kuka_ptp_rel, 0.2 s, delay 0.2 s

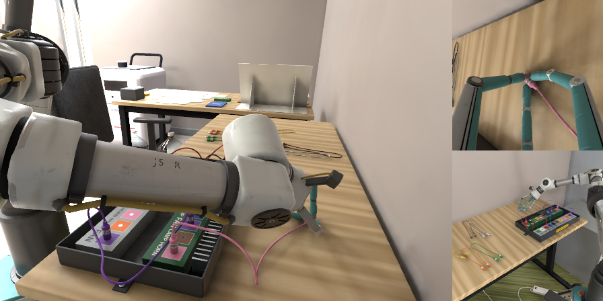R joints 101 104 -103 97 -60 34 -45, 575 -547 14, 68 21 -70, -67 -21 -71, 12, tips 0 -12 199, 12 5 199, -12 5 199. Torso joints 151. Base. Camera 186 -887 346, 44 82 -36, 89 -46 2

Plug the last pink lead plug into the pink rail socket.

PTP_REL {A1 -0.25, A2 0.34, A3 1.67, A4 0.38, A5 -0.88, A6 1.22, A7 1.28}
GRIP(0.0)
SET_thumb({thumb_x 0.0, thumb_y 0.6, thumb_z 0.1})
SET_index({index_x -1.8, index_y -0.9, index_z 0.0})
SET_middle({middle_x 1.1, middle_y -0.9, middle_z 0.1})
